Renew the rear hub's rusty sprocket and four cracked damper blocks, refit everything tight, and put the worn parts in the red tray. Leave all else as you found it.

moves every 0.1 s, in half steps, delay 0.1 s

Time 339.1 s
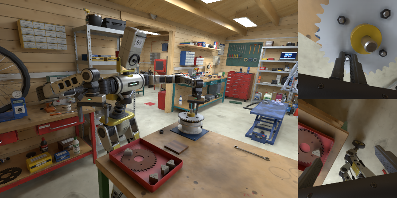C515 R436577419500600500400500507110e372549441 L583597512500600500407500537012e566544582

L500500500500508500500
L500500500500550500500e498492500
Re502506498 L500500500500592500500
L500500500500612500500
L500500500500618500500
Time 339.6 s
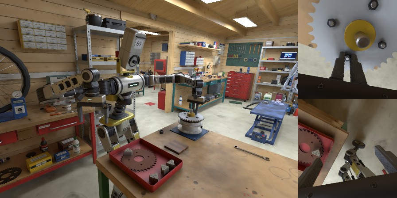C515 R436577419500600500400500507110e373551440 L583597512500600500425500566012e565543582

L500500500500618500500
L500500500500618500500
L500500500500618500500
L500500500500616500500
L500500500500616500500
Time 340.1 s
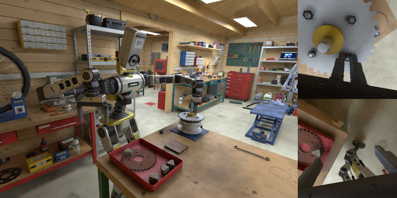C515 R436577419500600500400500507110e373550440 L583597512500600500525500597012e566544582

L500500500498618500500
L500500500498618500500
L500500500500618500500
L500500500500618500500
L500500500500618500500
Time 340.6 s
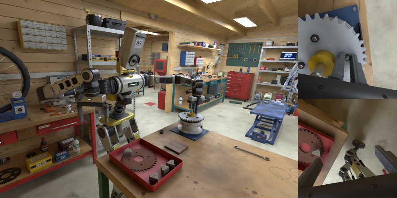C515 R436577419500600500400500507110e373550440 L583597512500600500597500523012e566545582

L500500500500618500500
L500500500500616500500
L500500500498616500500e500494500
L500500500498618500500
L500500500500618500500
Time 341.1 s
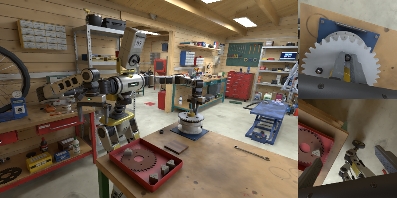C515 R436577419500600500400500507110e373550440 L583597512500600500566500425012e566546582

L500500500500618500500
L500500500500618500500
L500500500500618500500
L500500500500618500500
L500500500500610500500
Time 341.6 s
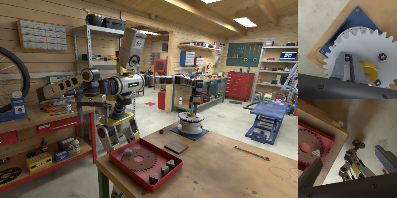C515 R436577419500600500400500507110e373551440 L583597512500600500463500407012e566546582

L500500500500568500500
L500500500500524500510
L500500500500504500507
hold
hold
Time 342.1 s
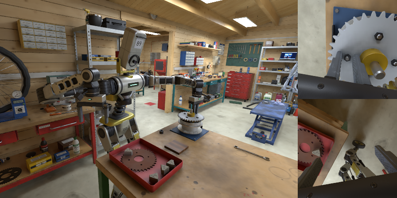C515 R436577419500600500400500507110e373551440 L583597512500600500421500438019e566547582

L500500500500492500500
L500500500500454500500
L500500500500412500500e500492502
L500500500500390500500
L500500500500388500500
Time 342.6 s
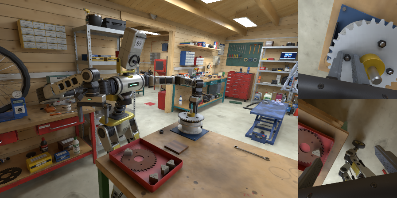C515 R436577419500600500400500507110e373551440 L583598512500600500446500416019e566546582

L500500500500388500500
L500500500500386500500
L500500500500386500500
L500500500500388500500
L500500500500388500500
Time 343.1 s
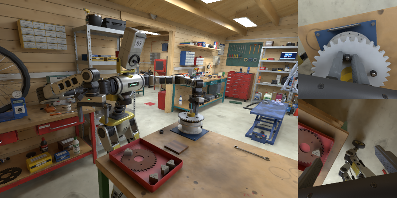C515 R436577419500600500400500507110e373550440 L583598512500600500546500411019e566546582

L500500500500388500500e500494502
L500500500500388500500
L500500500500386500500
L500500500500386500500
L500500500500388500500
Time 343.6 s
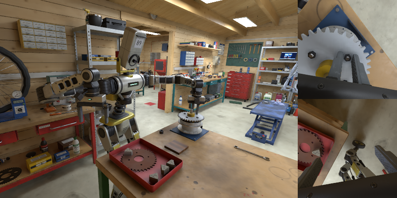C515 R436577419500600500400500507110e372550440 L583598512500600500600500495019e566545582

L500500500500388500500e500494500
L500500500500386500500
L500500500500386500500
L500502500500388500500
L500500500500388500500
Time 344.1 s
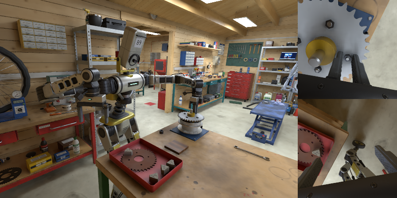C515 R436577419500600500400500507110e372549441 L583598512500600500554500584019e566545582

L500500502500396500500e500494500
L500500500500434500500
L500500500500476500481
L500500500500496500500
hold
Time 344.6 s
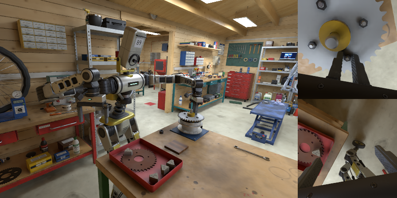C515 R436577419500600500400500507110e372549441 L583597512500600500486500599015e566544582

hold
L500500500500508500500
L500500500500548500500
L500500500500592500500
L500500500500614500500
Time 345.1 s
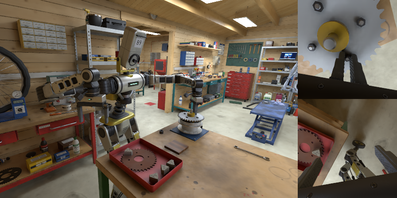C515 R436577419500600500400500507110e372549441 L583597512500600500492500600012e566544582

L500500500500618500500
L500500500500618500500
L500500500500618500500
L500500500500618500500
L500500500500618500500
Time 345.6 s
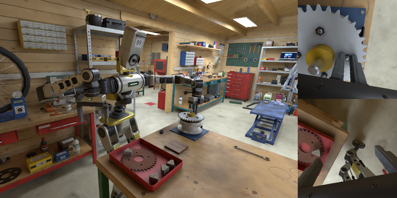C515 R436577419500600500400500507110e372549441 L583598512500600500588500547012e566545582

L500500500500618500500
L500500500500618500500e500498502
Re503506497 L500500500500618500500
L500500500500618500500e500498500
Re500504498 L500500500500618500500
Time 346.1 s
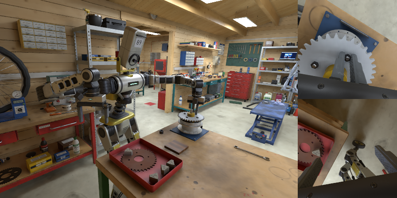C515 R436577419500600500400500507110e372550441 L583598512500600500582500443012e566546582

L500500500500618500500
L500500500500618500500
L500500500500610500500e500496502
L500500500500570500500
hold
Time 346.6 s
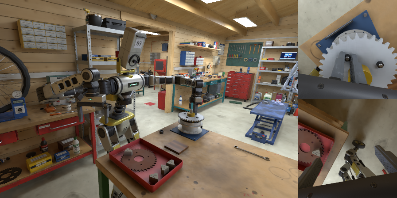C515 R436577419500600500400500507110e373550440 L583598512500600500490500400013e566546582

hold
hold
L500502500500502500510
L500502500500502500506
hold
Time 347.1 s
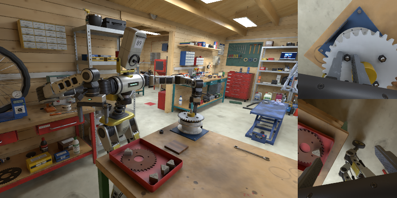C515 R436577419500600500400500507110e372550440 L583598512500600500479500402023e566546582

hold
L500484500500496500500
L500454500500490500500
L498432500500466500505
L494432501500428500500
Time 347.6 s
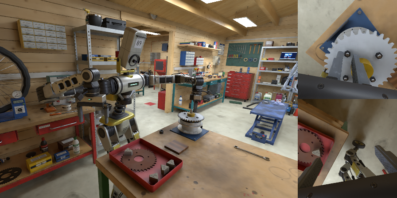C515 R436577419500600500400500507110e372550440 L583591512500600500485500401019e566544582

L485442503500400500504
L476454505500390500500
L470460506500388500505e495476511
L466464507500388500500e495474513
L464464506500388502500e494472509
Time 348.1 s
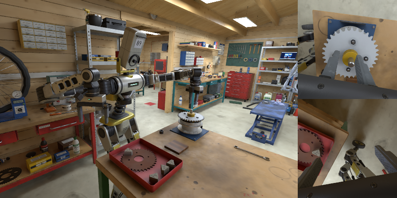C515 R436577419500600500400500507110e372550440 L577577513500600500571499429033e565537583

L461464508500388502500
L461464508500386500500
L462464506500386500500
L464466506500388502503
L464466506500388502500
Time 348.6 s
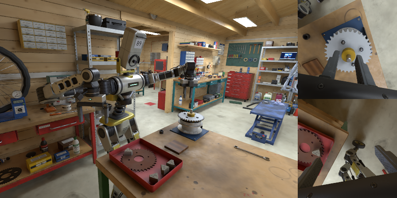C515 R436577419500600500400500507110e373550440 L568569515501600499599500515033e563530585

L464466506502390500500e490468508
L464466506502394500500e489464506
L472474504500420500500
L487488503500460500500
hold
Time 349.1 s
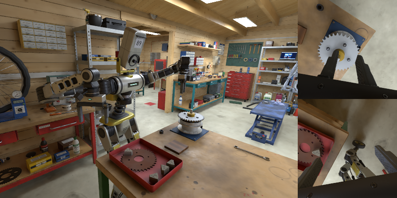C515 R436577419500600500400500507110e372550440 L559560517501600500543500590036e561523587

hold
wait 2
B500500501
B500500505
B500500510
B500500516
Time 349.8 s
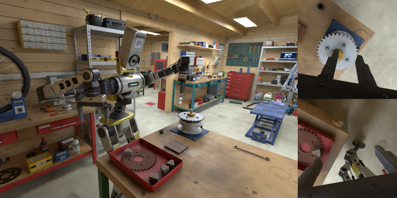C515 R437577419500600500400500506110e373550440 L559560517500600500541500591036e560522588

B500500522
R502500500 B500500527
B500500532
B500500537
B500500543
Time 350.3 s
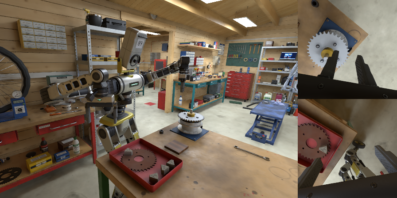C515 R448577419500600500400500498110e382550434 L561560527500600500533500594036e556522597

L502500502 B500500547
B500500552
B500500556
R502500500 B500500560
B500500564
